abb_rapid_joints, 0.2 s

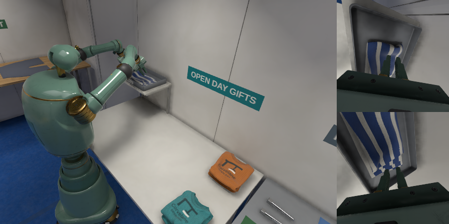R joints 122 -6 -106 53 -112 89 -57, 632 44 401, 53 -1 -85, 85 1 53, 19. L joints 109 39 -82 86 107 -102 -10, 626 226 404, 54 -1 -84, 84 3 54, 14. Torso joints 351. Base. Camera -166 -1104 997, 57 60 -56, 75 -66 5
T_ROB_R: MoveAbsJ [121.8,-6.4,-105.9,52.7,-112.0,88.6,-57.3], vmax, fine, tool0;
T_ROB_R: g_MoveTo 18.8;
T_ROB_L: MoveAbsJ [109.1,39.1,-81.7,86.2,106.8,-101.6,-10.2], vmax, fine, tool0;
T_ROB_L: g_MoveTo 13.8;
Set_torso [350.9];
Set_base [0.0,0.0,0.0];

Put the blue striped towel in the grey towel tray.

T_ROB_R: MoveAbsJ [121.8,-6.2,-105.9,53.0,-112.0,88.6,-57.2], vmax, fine, tool0;
T_ROB_R: g_MoveTo 13.8;
T_ROB_L: MoveAbsJ [109.0,39.0,-81.7,86.1,106.8,-101.6,-10.3], vmax, fine, tool0;
